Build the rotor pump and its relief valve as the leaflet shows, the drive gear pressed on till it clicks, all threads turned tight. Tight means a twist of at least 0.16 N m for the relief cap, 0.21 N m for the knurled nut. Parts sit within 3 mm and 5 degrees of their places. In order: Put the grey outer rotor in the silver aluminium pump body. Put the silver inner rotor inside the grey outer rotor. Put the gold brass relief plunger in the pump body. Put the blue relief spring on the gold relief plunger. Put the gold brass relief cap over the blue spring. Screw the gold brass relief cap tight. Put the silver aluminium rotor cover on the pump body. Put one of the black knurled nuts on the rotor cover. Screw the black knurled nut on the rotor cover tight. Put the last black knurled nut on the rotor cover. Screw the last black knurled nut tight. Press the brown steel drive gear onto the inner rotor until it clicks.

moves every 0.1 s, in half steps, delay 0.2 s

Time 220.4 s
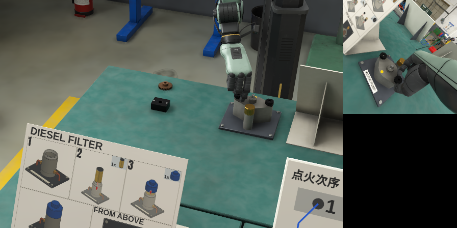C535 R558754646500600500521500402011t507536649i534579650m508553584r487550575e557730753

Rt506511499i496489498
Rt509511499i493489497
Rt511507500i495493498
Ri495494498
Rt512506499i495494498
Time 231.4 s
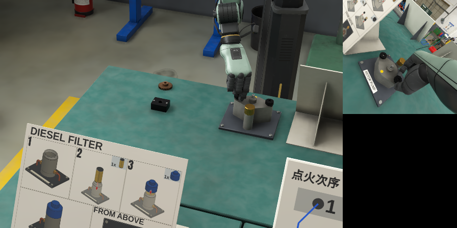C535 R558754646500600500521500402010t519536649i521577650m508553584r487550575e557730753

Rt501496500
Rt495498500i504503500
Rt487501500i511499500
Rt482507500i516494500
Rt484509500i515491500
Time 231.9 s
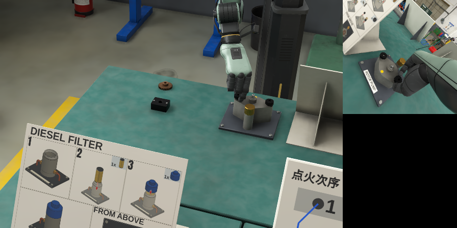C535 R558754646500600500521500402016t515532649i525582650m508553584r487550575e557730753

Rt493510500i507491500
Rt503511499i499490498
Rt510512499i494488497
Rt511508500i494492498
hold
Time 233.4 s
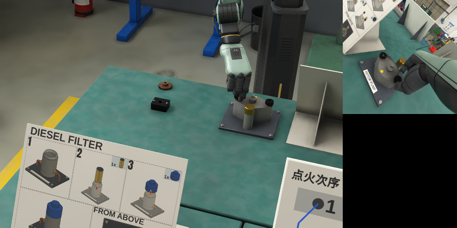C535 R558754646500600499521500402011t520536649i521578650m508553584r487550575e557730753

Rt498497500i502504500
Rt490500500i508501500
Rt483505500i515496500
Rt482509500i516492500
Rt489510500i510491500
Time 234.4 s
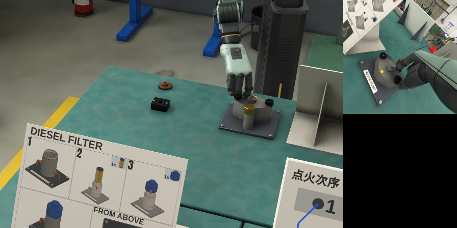C535 R558754646500600500521500402000t503544649i536570650m508553584r487550575e557730753

Rt512506499i494494497
Rt513506498i494494497
R500500500t514507497i493494497
Rt514509497i493493497
Rt514510497i493492497
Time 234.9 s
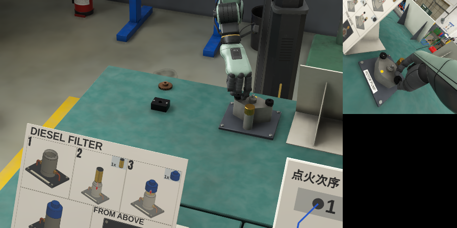C535 R558754645500600500521500402006t509539649i530574650m508553584r487550575e557730753

Rt512512497i494491497
Rt510513496i497490497
Rt504499499i498502500
Rt502496499i499505500
Rt500496500
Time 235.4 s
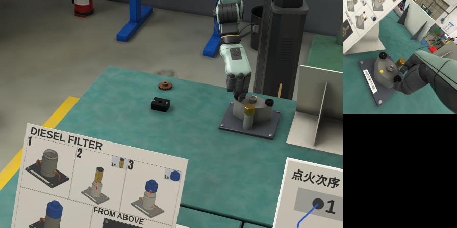C535 R558754645500600499521500402011t520535649i520578650m508553584r487550575e557730753

Rt494498500i506503500
Rt486503500i513498500
Rt482508500i517493500
Rt486510500i513491500
Rt495510499i505491499
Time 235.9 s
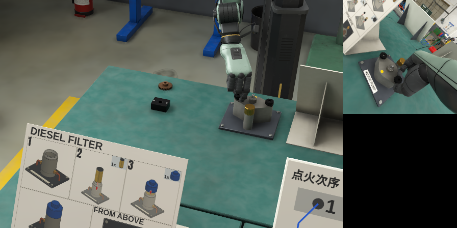C535 R558754646500600500521500402014t511533649i530581650m508553584r487550575e557730753

Rt504511499i497490498
Rt509512499i493488497
Rt511507500i495492498
Ri495494498
Rt511506499i495494498
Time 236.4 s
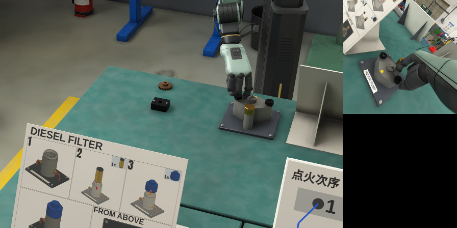C535 R558754646500600500521500402000t503544649i536570649m508553584r487550575e557730753

Rt512506498i494494497
Rt513507498i493494497
Rt514508497i493493496
Rt514510497i493492497
Rt513511497i494491497
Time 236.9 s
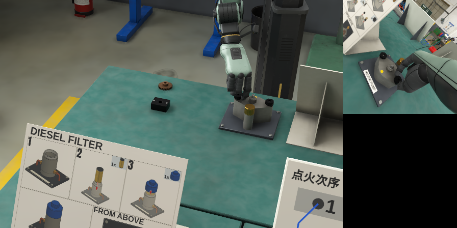C535 R558754645500600500521500402007t511538649i528575650m508553584r487550575e557730753

Rt511512497
Rt505500499i497501500
Rt503497499i499504500
Rt502496499i499505500
Rt497498500i503504500
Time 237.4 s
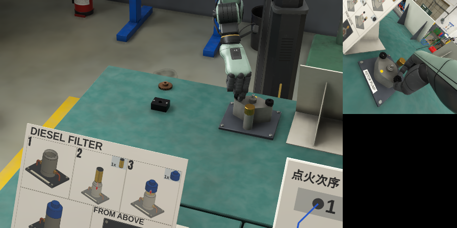C535 R558754645500600500521500402012t520535649i521578650m508553584r487550575e557730753

Rt489501500i510500500
Rt482506500i515495500
Rt483509500i516491500
Rt491510500i509491500
Rt501511500i500490499
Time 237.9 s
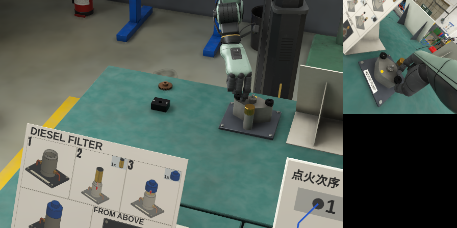C535 R558754646500600500521500402009t504537649i536578650m508553584r487550575e557730753

Rt508512499i494489497
Rt509511499i493489497
Rt510507500i495493498
Rt511506499i495494497
Rt512506499i494494497
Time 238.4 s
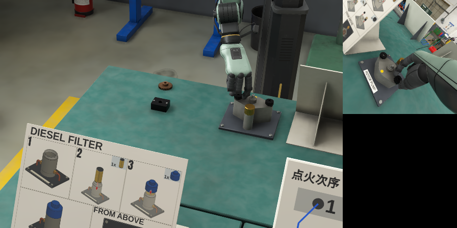C535 R558754646500600500521500402000t503544649i536570650m508553584r487550575e557730753

Rt513506498i493494497
Rt514507497i493494497
Rt514509497i493493497
Rt513511497i493491497
Rt512512497i495490497
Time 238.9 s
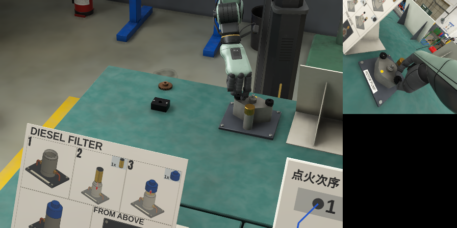C535 R558754645500600500521500402007t511538649i528575650m508553584r487550575e557730753

R501500501
Rt504499499i499503500
Rt502496499i499505500
Rt499496499i500505500
Rt492499500i507502500
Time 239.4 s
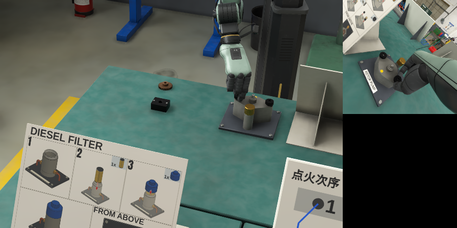C535 R558755646500600500521500402013t521534649i521580650m508553584r487550575e557730753

Rt484503500i514497500
Rt482508500i517492500
Rt488510500i512491500
Rt497510500i503491499
Rt506512500i496489498
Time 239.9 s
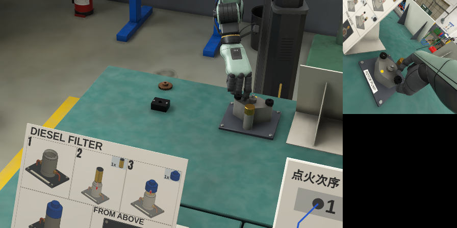C535 R558754646500600500521500402007t502538649i538575650m508553584r487550575e557730753

Rt509512499i493488497
Rt511507500i495493498
Ri495494498
Rt512506499i495494497
Rt512506498i493494497
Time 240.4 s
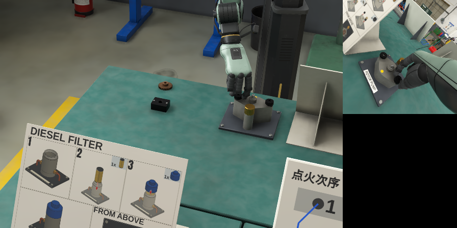C535 R558754646500600500521500402000t504543649i535571650m508553584r487550575e557730753

Rt513507497i493494497
Rt514508497i493493497
Rt513510497i493492497
Rt513512497i494491497
hold
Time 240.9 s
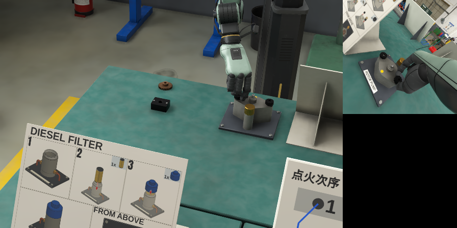C535 R558755645500600500521500402009t513537649i527576650m508553584r487550575e557730753

Rt505500499i498502500
Rt502497499i499505500
Rt501496499
Rt495497500i504503500
Rt487501500i511499500
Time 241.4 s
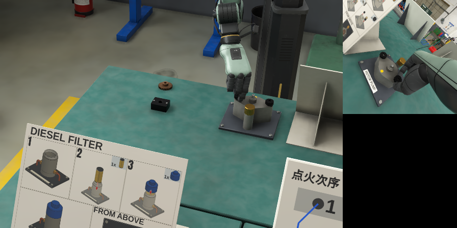C535 R558755646500600500521500402014t521534649i520580650m508553584r487550575e557730753

Rt482507500i516494500
Rt484510500i515491500
Rt493510500i507491499
Rt503511499i498490498
Rt510512499i494488497
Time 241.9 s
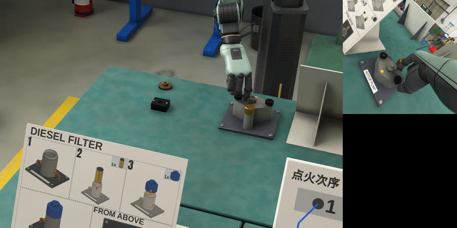C535 R558754646500600500521500402004t501540649i539574650m508553584r487550575e557730753

Rt511507500i494492498
hold
Rt511506499i495494498
Rt512506498i495494497
Rt513507498i493494497
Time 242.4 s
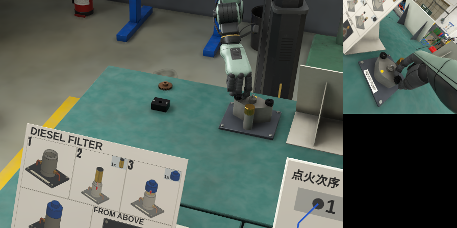C535 R558754646500600500521500402001t505542649i535571650m508553584r487550575e557730753

Rt514508497i493494497
Rt514509497i492493497
Rt513511497i493491497
Rt512512497
Rt506500499i497501500
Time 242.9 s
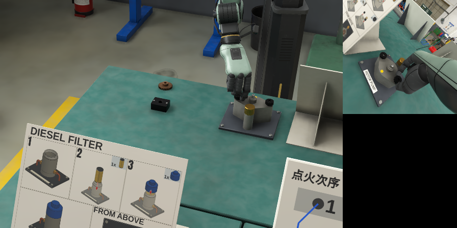C535 R558755645500600499521500402009t514537649i525577650m508553584r487550575e557730753

Rt505498499i499503500
Rt503496499i499505500
Rt498497500i501504500
Rt490500500i508501500
Rt483505500i515496500
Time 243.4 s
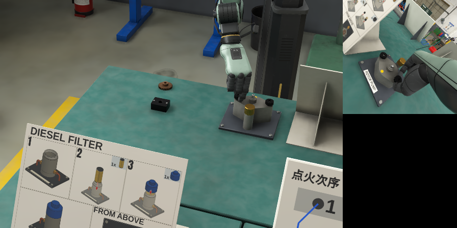C535 R558754646500600500521500402015t521533648i520581650m508553584r487550575e557730753

Rt483509500i517491500
Rt489510500i510491499
Rt499510500i501490499
Rt507512499i495489497
Rt510511499i494489497
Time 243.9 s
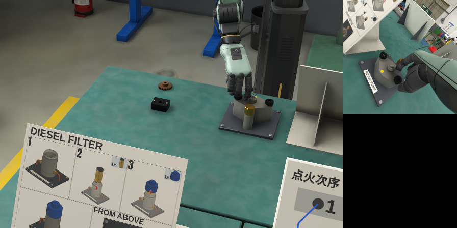C535 R558754646500600500521500402004t501541649i539573650m508553584r487550575e557730753

Rt510507500i495493498
Rt511506499i495494498
Rt512505499i494494498
Rt513506498i493494497
Rt515506498i493494497
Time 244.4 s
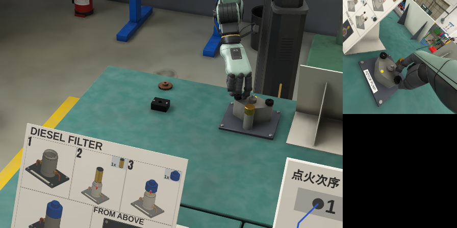C535 R558755646500600500521500402001t504542649i534571650m508553584r487550575e557730753

Rt516508498i493494497
Rt516509497i493493497
Rt516510497i494492497
hold
Rt510508498i499493498
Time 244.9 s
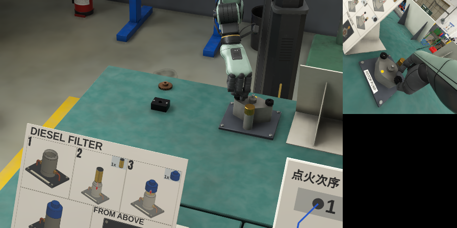C535 R558755645500600499521500402008t511538648i524576650m508553584r487550575e557730753

Rt509501500i499500500
Rt509495500i499506500
Rt508495501
Rt503497500
Rt500498500
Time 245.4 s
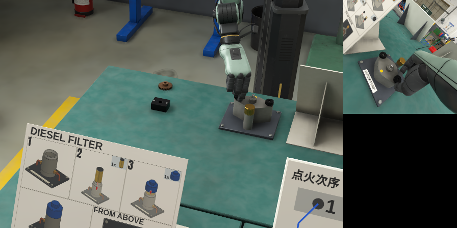C535 R558754646500600499521500402014t520534648i521580650m508553584r487550575e557730753

Rt498499500
Rt500501500
Rt499500500i500499500m500500502r500500501
Rt499499500m500499505r500499504
hold
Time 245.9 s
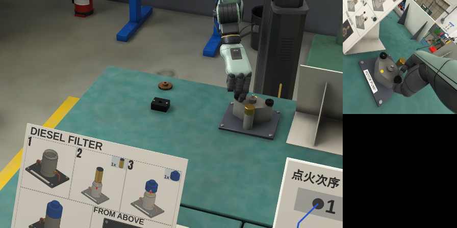C535 R558754646500600500521500402016t521532649i520582650m508553584r487550576e557730753

Rt499498500i499500500r500499503
R500502497
Rt500503500i500499500
Rt500505500i500496500
hold
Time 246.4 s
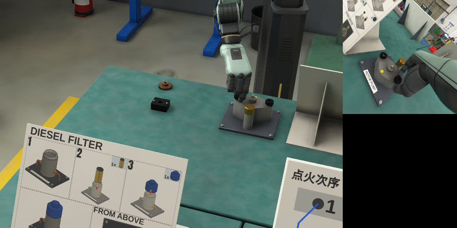C535 R558755645500600500521500402017t519531649i520582650m508552589r487548580e557730753

Rt500499500i500496500
Rt500499500i501496500
R501500499
Rt500505499
Rt501520495i502484495m500500498r500500498
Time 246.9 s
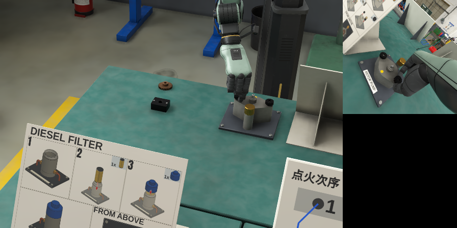C535 R558755645500600500521500402014t519532649i521577650m508552589r487548580e557730753

Rt504533488i505471488m500500496r500500496
Rt504538485i506465484
Rm500500496r500500496
R501498499501504499500i505465484m500500496r500500497
R501498499501508499500t505537485m500500496r500500497
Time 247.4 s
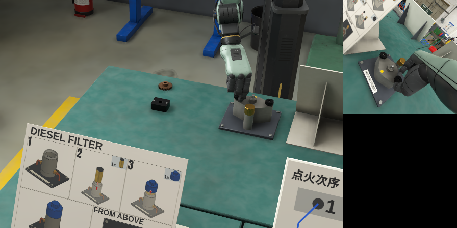C535 R558755645500600500520500402009t519536648i523575650m508552585r487548575e557730753

R500498500500508500500m500500496r500501497
R497498500499508501500
R499500499500510500500t506536486i506467486m500500496r500501497
R499500499500510500500r500501497
R497498500500510500500t507537485i506466485m500501497r500501497
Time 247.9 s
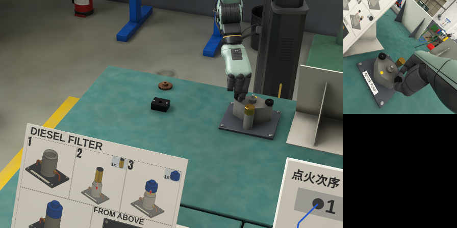C535 R559755645500600500513500401009t518535648i521575649m508553579r487550571e556730754

R499500499500508500500t507536485i505467485
R499500499500508500500t506529490i503473489m500501498r500501498
R500498500500510500500t507532488i504471488m500501499r500502499
R497500500500510500500t508536486i505468486
R497500500500510500500t509538485i506466485
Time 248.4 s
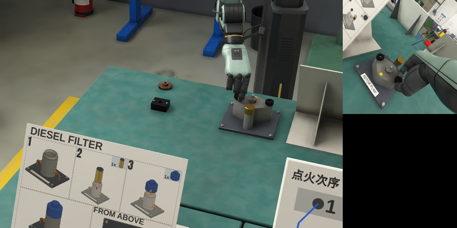C535 R559755645500600500503500400010t516535648i521575649m508554575r487552567e556730755

R497498500500510503500
R500500500501510501500i505466484
R499500499500510500500t510537485
R497500500500508500500
R497498500500508500500
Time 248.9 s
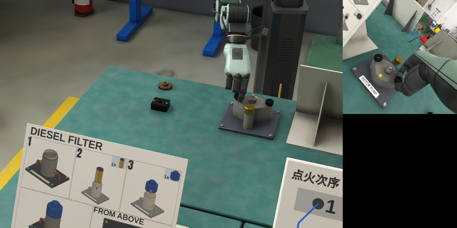C535 R558755645500600500495500400010t516535648i522575649m508554575r487552567e555730755

R500500500500510500500
R500500500500510500500t512538485
R500500500500510500500
R499500501500510500500
R500500500500510500500
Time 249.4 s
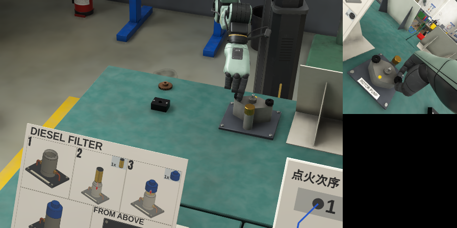C535 R558755645500600500486500401010t515535648i522574649m508554575r487552567e554730755

R500500500501510501500t514538484i506467485
R500498500500510500500
R499500501500510500500
R499500501500510500500
R500498500500510500500
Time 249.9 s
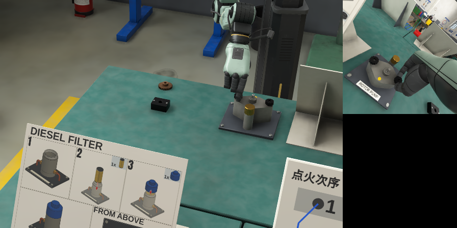C535 R558755645500600500478500402009t515536648i521574649m508554575r487552567e554730755

R500498500500510500500t515538484i506468486
hold
R500500500500504500500
R500500500500506500500
hold
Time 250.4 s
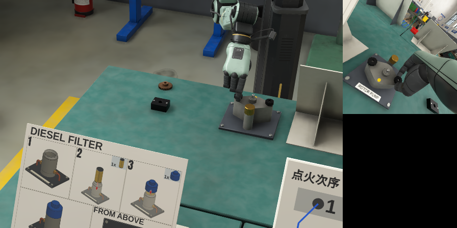C535 R558755645500600500473500404009t516536648i522574649m508554575r487552567e553730755

R501500499501504501500t516538484i505467485
hold
hold
Ri506468486
hold
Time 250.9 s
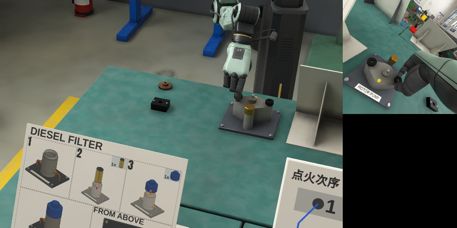C535 R558755645500600500472500404010t516535648i521574649m508554575r487552567e553730754

hold
Rt510524492i503480493
Rt501504499i500496499
Rt500499500i500501500
hold
R499500501t501500500i500501500
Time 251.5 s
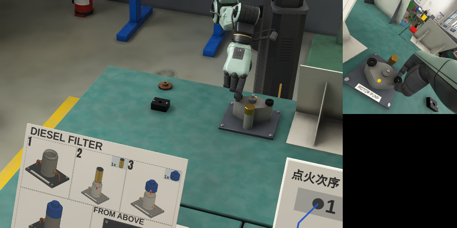C535 R558755645500600500471500404013t516533648i521576650m508554575r487552567e553730754

Rt501500500
Rt501497500i499503500
Rt502492500i499509500m500499506r500498505
Rt503493500i499510500m500499507r500496508
Rt502497500i499505500m500500507r500497508
Rm499500507r500499506
